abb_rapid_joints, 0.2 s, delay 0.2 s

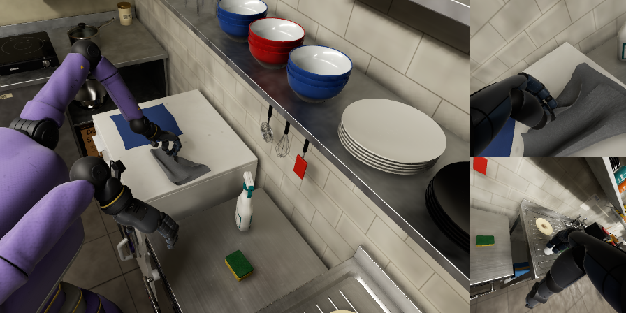R joints 121 3 -89 83 -101 90 -100, 504 54 494, 0 0 -100, 100 0 0, 83, tips 17 -11 104, 26 92 107, 7 92 107. L joints 10 114 -61 117 14 -33 137, 305 619 183, 11 -4 -99, -57 -82 -3, 0, tips 15 -31 105, 26 -45 106, 7 -45 106. Torso joints 363. Camera 754 -340 1167, -14 71 -69, 96 26 7
T_ROB_R: MoveAbsJ [120.8,3.3,-88.6,83.3,-101.3,89.6,-100.2], vmax, fine, tool0;
T_ROB_R: g_MoveTo 82.6;
T_ROB_R: Set_thumb [16.7,-10.8,104.2];
T_ROB_R: Set_index [26.3,91.8,106.6];
T_ROB_R: Set_middle [7.2,91.8,106.6];
T_ROB_L: MoveAbsJ [10.3,114.1,-61.0,116.6,13.9,-32.9,137.1], vmax, fine, tool0;
T_ROB_L: g_MoveTo 0.0;
T_ROB_L: Set_thumb [14.7,-30.6,104.6];
T_ROB_L: Set_index [26.3,-45.4,105.6];
T_ROB_L: Set_middle [7.2,-45.4,105.6];
Set_torso [362.8];

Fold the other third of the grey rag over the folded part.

T_ROB_L: MoveAbsJ [13.7,112.7,-65.1,118.1,7.9,-32.9,140.3], vmax, fine, tool0;
T_ROB_L: Set_thumb [18.3,-41.7,100.5];
T_ROB_L: Set_index [26.3,-38.3,102.2];
T_ROB_L: Set_middle [7.2,-42.3,104.2];
